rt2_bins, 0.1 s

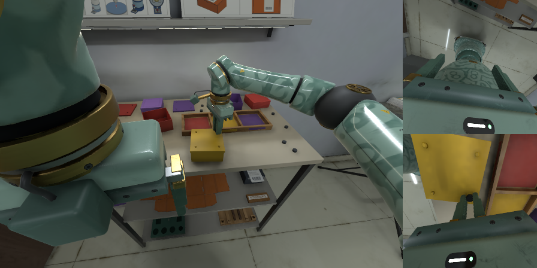R 603 -173 74, 0 0 -100, 99 16 0, 15. L 281 51 227, 0 0 -100, 0 -100 0, 110. Base. Head -13 40. Camera 195 -19 416, 75 -17 -65, -22 -98 0

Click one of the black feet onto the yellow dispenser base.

0 128 128 127 128 128 127 239 128 128 128 128 128 128 0 128 128 128 128 128
